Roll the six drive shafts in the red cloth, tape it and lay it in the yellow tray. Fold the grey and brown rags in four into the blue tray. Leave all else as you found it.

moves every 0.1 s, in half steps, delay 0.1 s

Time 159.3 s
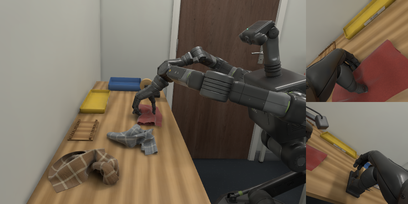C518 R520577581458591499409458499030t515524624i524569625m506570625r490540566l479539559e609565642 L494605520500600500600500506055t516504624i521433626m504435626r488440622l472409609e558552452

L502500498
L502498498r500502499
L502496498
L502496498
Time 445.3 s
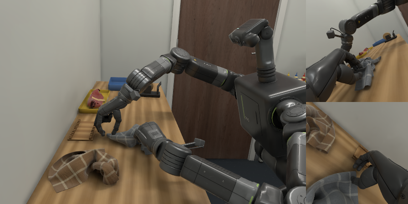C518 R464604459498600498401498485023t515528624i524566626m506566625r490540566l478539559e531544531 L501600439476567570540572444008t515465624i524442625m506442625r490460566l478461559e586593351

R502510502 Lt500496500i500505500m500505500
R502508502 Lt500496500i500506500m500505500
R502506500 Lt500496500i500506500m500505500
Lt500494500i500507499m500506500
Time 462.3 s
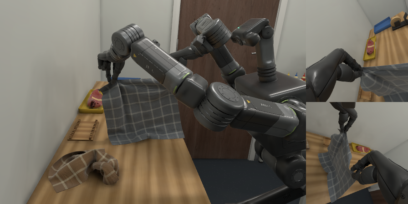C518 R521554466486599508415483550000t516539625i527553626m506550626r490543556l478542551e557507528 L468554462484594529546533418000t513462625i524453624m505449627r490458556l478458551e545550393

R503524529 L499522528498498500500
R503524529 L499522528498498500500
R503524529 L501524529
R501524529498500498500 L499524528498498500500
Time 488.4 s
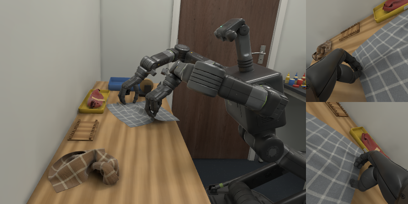C518 R475606557498600497410497456040t515520624i524574625m506574625r490540566l478539559e546548631 L506600501497600500589502546000t514460623i523448626m506448624r490457556l478458551e545543435

hold
R502506498t500502500i500497500m500497500
Rt500508500i500492500m500492500
Rt500511500i500488500m500488500
R502506500t500511500i500489500m500489500
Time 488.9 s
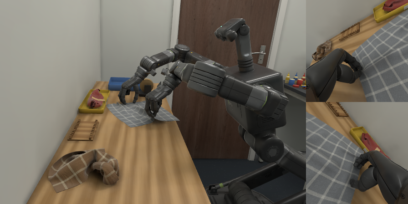C518 R475606557498600497410497456036t515520624i524571625m506571625r490540566l478539559e546548631 L506600501497600500589502546000t514460623i523448626m506448624r490457556l478458551e545543435

Rt500510500i500494500m500495500
Rt500503500i500496500m500496500
Rt500502500m500498500
Rt500499500m500499500
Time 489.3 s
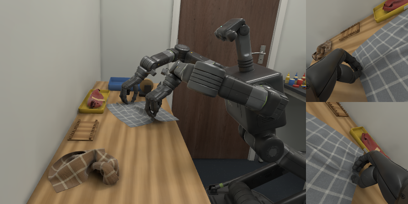C518 R475606557498600497410497456015t515532624i524561626m506562625r490540566l478539559e546548631 L506600501497600500589502546000t514460623i523448626m506448624r490457556l478458551e545543435

Rt501510497i499494498m500495497r500500499l500500499
Rt502520493i498489496m499490495r500500497l501500497
Rt503522492i498489496m499489495
Rt502513496i499494498m500494498r500500497
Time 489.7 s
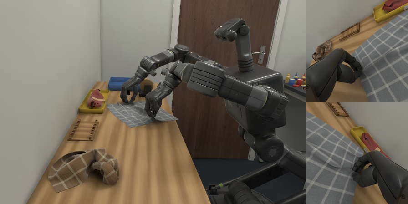C518 R475606557498600497410497456000t516540622i523554624m506556623r490540564l479539557e546549631 L506600501497600500589502546000t514460623i523448626m506448624r490457556l478458551e545543435

Rt501510497m500495499r500500497l501500498
Rt501508498i499496499m500496499l500500498
Rt500504499i499497499m500497499r500500497l500500498
Rt500502500i499498500m500498500r500500497l500500498
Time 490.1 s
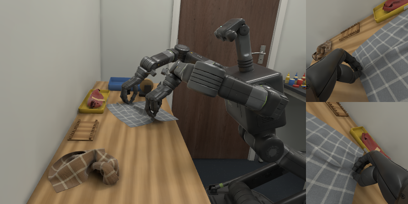C518 R475606557498600497410497456000t516541622i523555624m506556624r490540561l479539555e546549631 L506600501497600500589502545000t514460623i523448626m506448624r490457556l478458551e545543435

Rt500499500i500498500m500499500l500501498
Rt500498501i500499500m500500501r500501499
Rt500498501r499502500l500501500
Rt500497501i500501500r499501501l500500502
Rr500500503
Rl500499503
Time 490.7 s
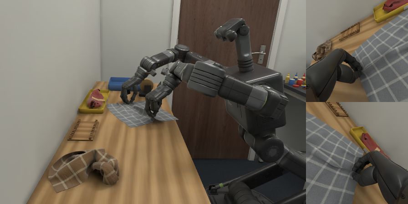C518 R475606557498600497410496456001t516539623i523554625m506556624r490541559l478541553e546549631 L506600501497600500589502546000t514460623i523448626m506448624r490457556l478458551e545543435

Rt499497501r500500503
Rt500499500i500499500r500500503l501499502
Rt500508497i499495498m500496498r500500501l501500501
Rt502518493i498490497m500491496r500500498l501501499
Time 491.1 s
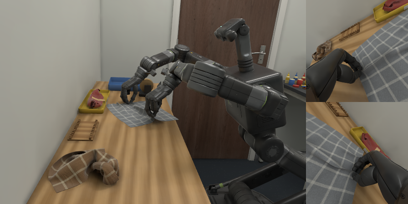C518 R475606557498600497410497456001t516539623i523554625m506555624r490541563l479539557e546549631 L506600501497600500589502546000t514460623i523448626m506448624r490457556l478458551e545543435

Rt503525489i498487495m499488494l500501498
Rr500500497l500500498
Rt503525488i497487494m499488494r500500497l500500498
R502502498m500487493l500501498
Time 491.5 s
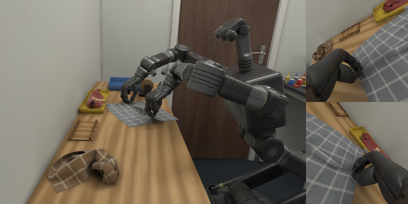C518 R475606557498600497410497456000t516540623i524553625m505554624r490541560l479540555e546549631 L506600501497600500589502545000t514460623i523448626m506448624r490457556l478458551e545543435

Rt503525488r500501497l500501498
Rl500501498
R502502500i498486494l500501498
Rr499501499
hold
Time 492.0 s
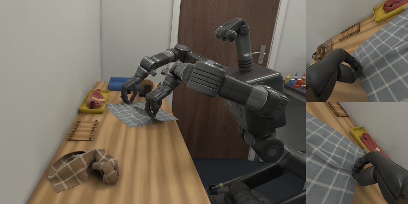C518 R475606557498600497410497456000t516540623i523553625m508554624r490542557l478542551e546549631 L506600501497600500589502546000t514460623i523448626m506448624r490457556l478458551e545543435

Rt502526488
Rr500501499
hold
Ri496485494m497486494
R502498498
R502494498m499486493
R502488500t503525488
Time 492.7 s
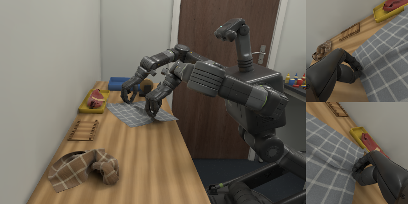C518 R475606557498600497410497456000t516542623i522553625m503550623r490543556l478542551e546548631 L506600501497600500589502545000t514460623i523448626m506448624r490457556l478458551e545543435

R502480500i498484493
R502476498t501526487i497483492m497489494
R503476496
R502480498
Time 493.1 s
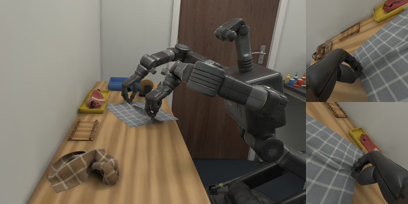C518 R475603557498600497410497456000t519542623i524554626m508549623r490543556l478542551e547548631 L506600501497600500589502545000t514460623i523448626m506448624r490457556l478458551e545543435

R502486498i500482492m497491495
hold
R500496498
hold
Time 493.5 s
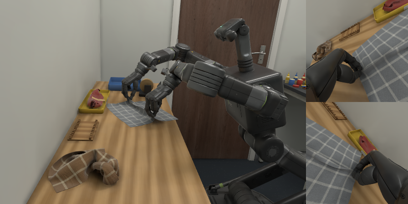C518 R475601557498600497410497456000t518541623i517554626m507547623r490543556l478542551e547547631 L506600501497600500589502545000t514460623i523448626m506448624r490457556l478458551e545543435

hold
hold
R502494498 L502494498
R504490499 L502490498
R504482499 L502482498500500502500
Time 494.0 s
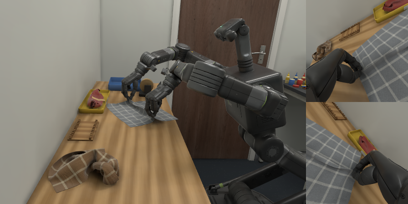C518 R475600557498600497410497456000t518541623i518554626m507547623r490543556l478542551e547547631 L506600501497600500589502545000t514460623i523448626m506448624r490457556l478458551e545543435

R502476500500502502500 L502478498
R502470500498502502500 L502472498500502502500
R502466498 L500468500501502504500
R502464498498500502500e505484497 L500466500
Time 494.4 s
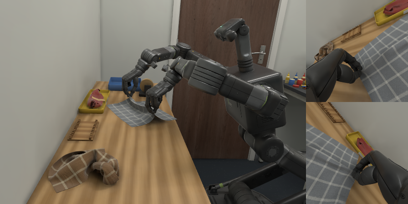C518 R475595557497600496410496457000t518541623i518554626m507547623r490543556l478542551e548545631 L506595501496600500589504545000t514460623i523448626m506448624r490457556l478458551e546541435

R502464498 L502466498
R504466499498502502500 L502466498500500502500
R504464499 L500466498499502504500
R507464497499502504500 L499466496499504504500
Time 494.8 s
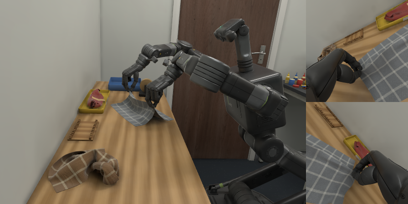C518 R475588557496600495410494458000t518541623i518554626m507547623r490543556l478542551e549543631 L505588501494600500589505544000t514460623i523448626m506448624r490457556l478458551e547538435

R509464496499504504500 L497466493499506504500e512484490
R513464494499506504500 L496464489499510504500
R515462495498508502500 L492464486499514506500
R520466493498510502500 L489466484499516506500
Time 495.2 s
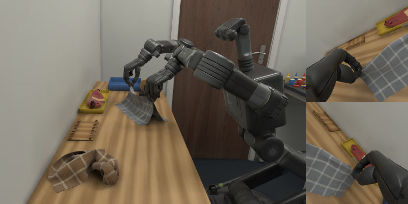C518 R477581556494600494408492461000t518541623i518554626m507547623r490543556l478542551e551539631 L504581500491600500592508539000t514460623i523448626m506448624r490457556l478458551e550535433

R520464493499510504500 L487464481499518506500
R521462494499510504500 L488462479499518506500
R522462492499512504500 L488462479499518506500
R522462492499512504500 L487464481499518506500
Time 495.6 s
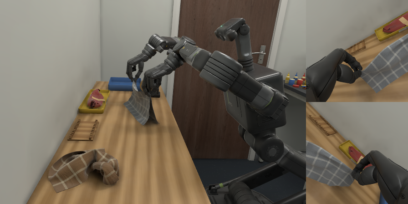C518 R480574555491599493406489468000t518541623i518554626m507547622r490543556l478542551e553536632 L501574496487599500595512527000t514460623i523448626m506448624r490457556l478458551e553535427

R521464494500510502500 L487464481499518506500
R522466492500510502500 L485464481499518506500
R522468490500510502500 L485468483499518504500
R525472488500512502500 L484474485499520504500
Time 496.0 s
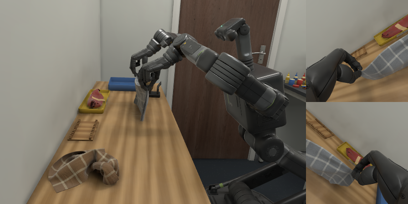C518 R484567554488599493404487476000t518541623i518554626m507547622r490543556l478542551e555533631 L498567493484599501598516514000t514460623i523448626m506448624r490457556l478458551e557535422

R527478485502512502500 L482480485499522504500e514508478
R530486481502514502500e503476482 L478486488501522504500
R532490479502514500500e497482481 L476490487501522504500
R533492478502514500500e489490482 L477494490499522504500
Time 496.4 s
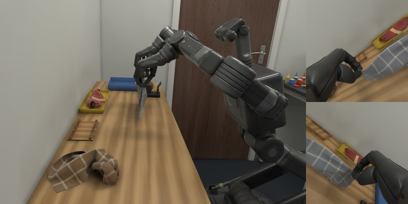C518 R490564551486599495402486485000t519541623i518554626m507547622r490543556l478542551e556529629 L493564490482598504598518499000t514460623i523448626m506448624r490457556l478458551e559537417

R533496476502514500500 L476496489499524504500
R531496475500516500500 L475494491499524504500
R533496478500516498500e488488475 L475496491500522502500
R533494478502514498500e482496476 L475496491500522502500
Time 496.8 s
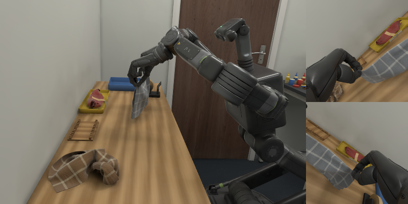C518 R496563546486599497401486496000t519541623i518554626m507547622r490543556l478542551e554525624 L488563488480598506596521482000t514460623i523448626m506448624r490457556l478458551e560541414

R533494478502514500500 L475496491499524504500
R533494478502514500500 L475494491501524504500
R533494478502514500500 L477494492501524504500
R533494478502514500500 L475494491499522504500
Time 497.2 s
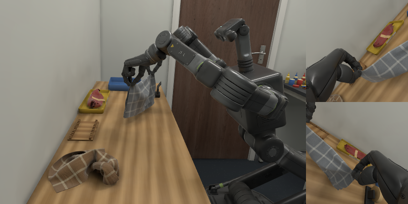C518 R503562542486599500401486506000t519541623i518554626m507547622r490543556l478542551e552523619 L482562486480597510591522466000t514460623i523448626m506448624r490457556l478458551e559544413

R533496478500514500500 L475494491499522504500
R531496475500516498500 L477496494500524502500
R529496475502516498500 L478496496500524502500
R528498469502516500500 L480496500500522502500
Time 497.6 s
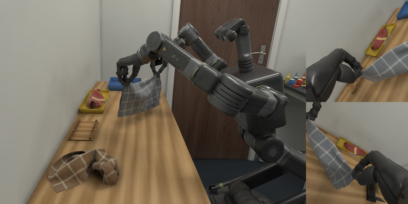C518 R509562537486599502402486516000t519541623i518554626m507547622r490543556l478542551e552518612 L476562485480597513584524451000t514460623i523448626m506448624r490457556l478458551e558548413

R527498466500516500500 L480500507502520502500
R523500464500516500500 L484500511502522502500
R521500461500516500500 L485502514502522502500
R522502457500516500500 L485500516502520502500
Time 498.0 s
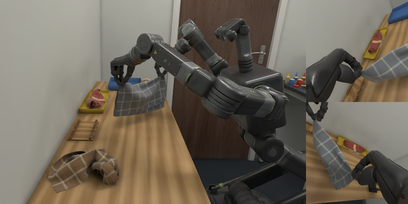C518 R514562529486599504405486527000t519541623i518554626m507546622r490543556l478542551e551513601 L472562486481597516575525439000t514460623i523448626m506448624r490457556l478458551e554551416

R522500457500516500500 L485502516500520502500
R522502459500516500500e501484437 L487500516500522502500
R520502459500518500500e504486436 L485502516502522500500
R520502459500518500500 L485500516502520500500
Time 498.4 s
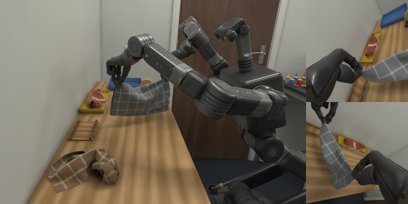C518 R518563520487599506409486538000t519541623i518554626m506546622r490543556l478542551e551510588 L469563489483597519564526428000t514460623i523448626m506448624r490457556l478458551e550553420

R520502459498516500500 L485502516500520500500
R522500459498516500500 L485500516500520502500
R522500459500516500500 L487500518502520502500
R519500465500514500500 L487500514502518502500
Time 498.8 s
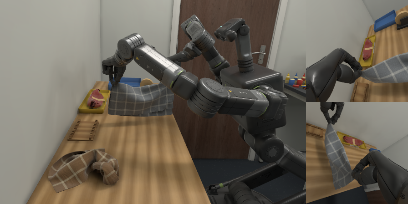C518 R522563511488599507414486549000t519541623i518554626m506546622r490543556l478542551e552508575 L465564492485596523553527420000t514460623i523448626m506448624r490457556l478458551e546555426

R516500470500512502500 L490500512500516500500
R512500480500510500500 L492500511500512500500
R508500487500506500500e494510479
Re490510490 L501500504500502502500
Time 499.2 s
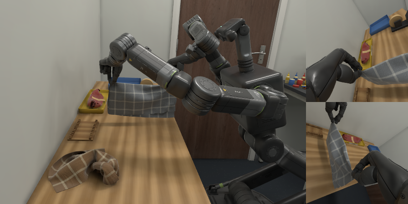C518 R525564505489599509419486556000t519541623i518554626m506546622r490543556l478542551e553508566 L463564494488596525544528415000t514460623i523448626m506448624r490457556l478458551e542556433

L502498502
hold
hold
R502498502
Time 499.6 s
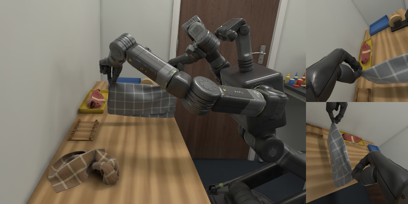C518 R525564505489599509419486557000t519541623i518554626m506546622r490543556l478542551e552509565 L463564494487596525544528414000t514460623i523448626m506448624r490457556l478458551e542556433

hold
hold
R501498504 L501498504
hold
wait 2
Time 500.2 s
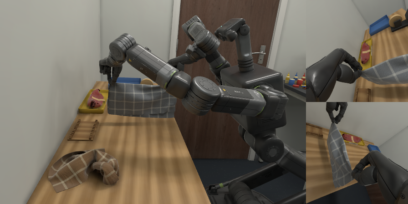C518 R525564505489599509419486557000t519541623i518554626m506546622r490543556l478542551e552509565 L463564494487596525544528415000t514460623i523448626m506448624r490457556l478458551e542556433

hold
hold
R503502505 L503502505
R502508509e483514505 L502508509498502498500
R500520512 L500518512
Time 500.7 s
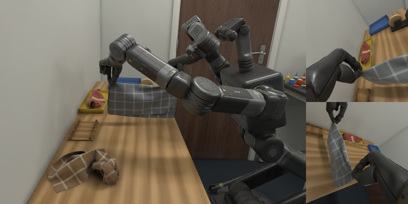C518 R525565506489599509419486557000t519541623i518554626m506546622r490543556l478542551e552509565 L463565495487596525544528414000t514460623i523448626m506448624r490457556l478458551e542556433

R497528516 L499526516498500500500
R498530520 L498530520e498510502
R500528522 L498528522498500500500
R500528524498502500500 L499526526
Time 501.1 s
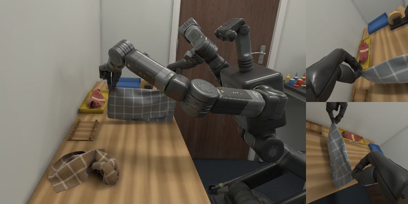C518 R524571509489599508419486557000t519541623i518554626m506546622r490543556l478542551e549512567 L462571498488596524544526414000t514460623i523448626m506448624r490457556l478458551e541558434

R497526528 L499526528498500500500
R497524528498502498500 L499524528
R497522528 L499522528498500500500
R499522528 L499522528
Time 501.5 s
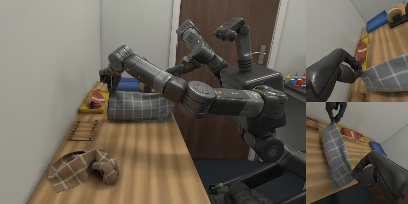C518 R523576514490599507419487558000t519541623i518554626m506546622r490543556l478542551e546514571 L461576503489597523544525414000t514460623i523448626m506448624r490457556l478458551e540560436

R497522530500502498500 L497522530498500500500
R497522530498502498500 L497522530498500500500
R497522530 L497522528498500500500
R499522528498502498500 L499522528498500500500
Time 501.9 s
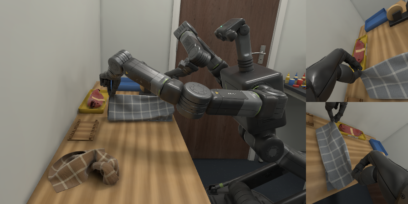C518 R522581520491599507420489558000t519541623i518554626m506546622r490543556l478542551e544516576 L460582509489597521544524413000t514460623i523448626m506448624r490457556l478458551e538562440

R499522528 L499520528498500500500
R497522528 L499520528498500500500
R497522528498502500500 L497522528
R497522528 L499522528498500500500
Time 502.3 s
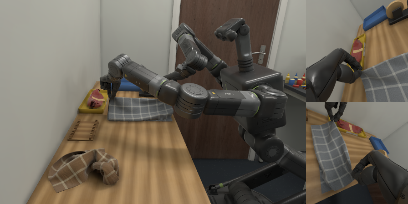C518 R521587525492599507420490559000t519541623i518554626m506546622r490543556l478542551e542518581 L459587514490597520544522413000t514460623i523448626m506448624r490457556l478458551e537564444

R497520528 L499522528
R497518526500502498500 L497518526498500500500
R500516524e498506520 L497516526
R498516524 L498514524498498500500e494498523
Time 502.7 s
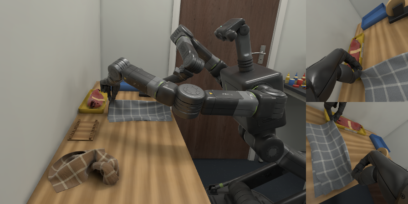C518 R520591531493600506421491561000t519541623i518554626m506546622r490543556l478542551e540520586 L458591520491598519544521413000t514460623i523448626m506448624r490457556l478458551e535566449

R498514522498500500500 L500514522
R498512522498502500500 L500510520498500500500
R500514522 L500514522
R498514522500502500500 L498514524
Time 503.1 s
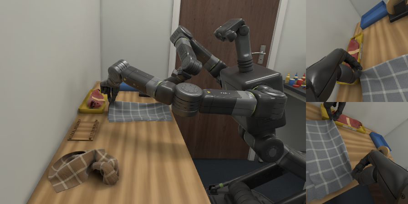C518 R520595536494600505421492561000t519541623i518554626m506546622r490543556l478542551e540522591 L457595525491598517544520412000t514460623i523448626m506448624r490457556l478458551e535566453

R498514522 L498514522498500500500m499510495
R498514522 L500514522
R498512522500502500500 L500512522
R498512522 L498512522
